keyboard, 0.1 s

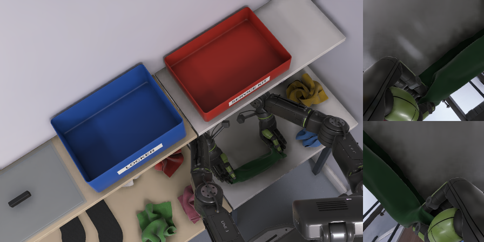R 187 1879 617, 54 21 -82, -24 97 10, 0, tips 16 35 123, 22 49 125, 3 44 124, -12 47 121, -28 49 109. L 13 1879 520, 54 20 -82, 0 -97 -24, 0, tips 17 -34 123, 22 -49 125, 3 -45 125, -13 -47 122, -28 -49 109. Base. Camera 1932, -9 92 37, 100 10 0

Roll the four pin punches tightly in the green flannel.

R> d1 f1 s1 L> d1 s1
